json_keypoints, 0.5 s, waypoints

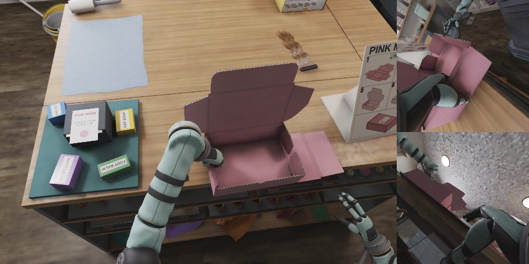R 412 -249 808, 85 39 -36, 33 15 93, 81, tips 13 -10 103, 18 89 104, 3 89 105. L 564 134 883, 23 21 -95, 0 98 22, 4, tips 14 -43 104, 18 -60 104, 3 -59 104. Base. Camera 223 208 1606, 53 -8 -84, -13 -99 1
{"right": {"points": [311.0, -295.5, 851.4, 395.8, -256.5, 760.8, 429.0, -240.9, 854.5], "thumb": [13.0, -10.3, 103.0], "index": [18.1, 89.2, 104.2], "middle": [3.2, 89.4, 105.4]}, "left": {"points": [536.9, 108.9, 996.6, 564.1, 146.0, 885.1, 564.1, 122.7, 879.9], "thumb": [13.5, -42.6, 103.5], "index": [17.7, -59.5, 104.0], "middle": [3.2, -58.7, 104.2]}, "base": [0.0, 0.0, 0.000]}

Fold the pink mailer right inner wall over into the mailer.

{"right": {"points": [334.4, -305.6, 831.4, 422.7, -260.1, 747.4, 449.6, -246.5, 843.4], "thumb": [13.5, -10.6, 102.7], "index": [18.1, 89.1, 104.3], "middle": [3.1, 90.1, 105.4]}, "left": {"points": [537.5, 108.7, 992.3, 564.4, 144.8, 880.6, 564.3, 125.0, 876.1], "thumb": [14.9, -65.4, 90.8], "index": [17.5, -46.6, 100.5], "middle": [3.6, -53.1, 102.5]}}
